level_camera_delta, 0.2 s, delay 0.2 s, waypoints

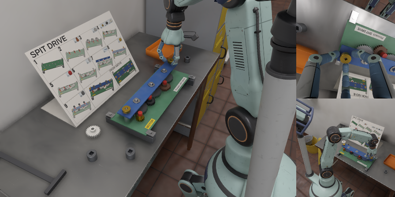R 107 538 859, 0 100 -1, -65 0 -76, 36, tips 0 -26 146, 22 13 147, -22 13 146. Base. Camera 1499, 1 67 75, 100 -1 0

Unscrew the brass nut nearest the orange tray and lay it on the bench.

R501500500501609499501t500501500i500500500m500500500 B499500500
